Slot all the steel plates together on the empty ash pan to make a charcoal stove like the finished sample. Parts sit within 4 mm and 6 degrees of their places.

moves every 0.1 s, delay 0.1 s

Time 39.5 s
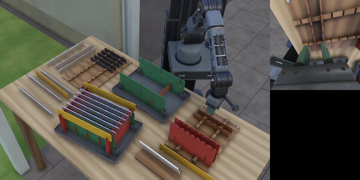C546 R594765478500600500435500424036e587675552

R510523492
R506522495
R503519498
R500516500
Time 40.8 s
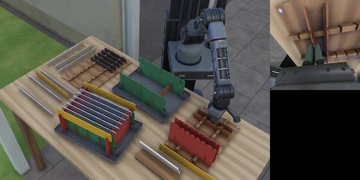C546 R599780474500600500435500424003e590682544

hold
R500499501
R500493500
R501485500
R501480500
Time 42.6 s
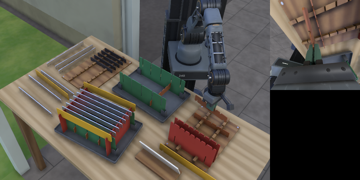C546 R589760481500600500422500437003e586673554

R469469520501519500500
R469472520501519500500
R468476520500518500500
R468480520500518501500
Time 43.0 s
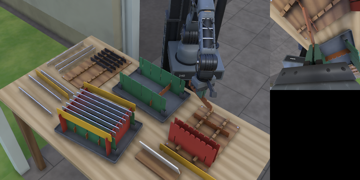C546 R576747489501600500408500461003e581667566

R468485520501519501500
R469489520501519500500
R469494520500518500500
R468497521500518500500
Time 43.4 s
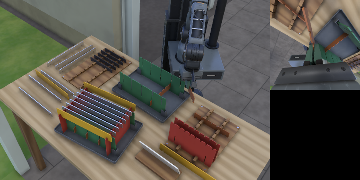C546 R562741498500600500401500488003e578664575

R469500520500518500500
R469501520500518500500
R469501520500518501500
R468502520501519501500
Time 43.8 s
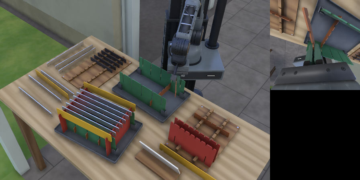C546 R549742507501600500401501515003e577663581

R468503520501519500500
R469503520500518500500
R469503520500518501500
R470503520500518501500
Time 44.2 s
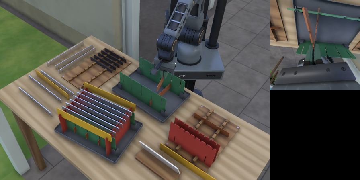C546 R535743516500600500409501542003e575662583

R472504518500516500500
R476503516500514500500
R482502511501510500500
R489501507501507500500
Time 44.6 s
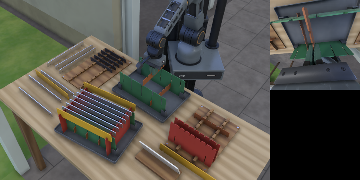C546 R524745523500600500421500562003e572662584

R495501503
R499500501500501501500
hold
hold
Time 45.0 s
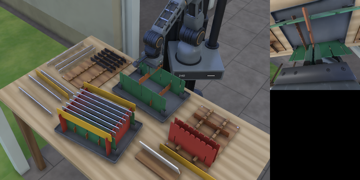C546 R522745524500600500424500565003e572663584

hold
R501501501
R502503503
R502505503499500500500
R502507502
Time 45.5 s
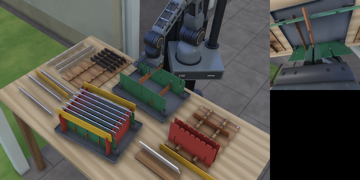C546 R522746525500600500424500565003e572663584

R501509501
R501511501
R500515500
R500520500
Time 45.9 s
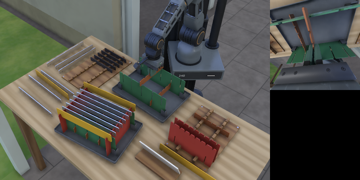C546 R523750525500600500424500565003e571663584

R500526500
R500529500
R501529501
R501526501
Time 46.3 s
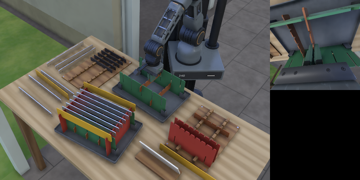C546 R523761525500600500424500565003e568664579

R501520500
R500514500
R500511500
R500510500500500500512
